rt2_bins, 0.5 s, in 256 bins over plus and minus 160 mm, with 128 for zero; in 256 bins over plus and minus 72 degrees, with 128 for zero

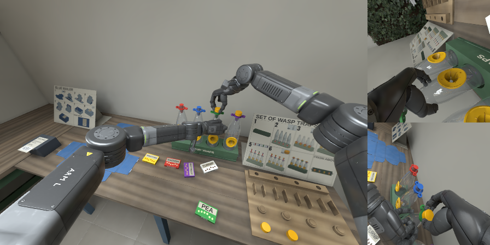R 652 -172 310, -1 0 -100, 83 56 -1, 21, tips 16 29 123, 24 63 124, 6 67 125, -10 40 62, -21 39 56. L 646 -175 205, 89 -26 -37, 28 96 0, 53, tips 14 -12 124, 24 -81 125, 6 -79 125, -10 -43 56, -22 -42 51. Base. Head 0 36. Camera 85 -2 645, 80 0 -59, 0 -100 0

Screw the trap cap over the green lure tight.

0 128 129 127 128 128 36 237 127 125 129 128 130 129 128 128 129 128 128 126 128 129 125 128 128 128 128 128 128 155 128 128 128 128 128 128 128 128 128 128 128 128 128 128 128 128 128 128 128 128
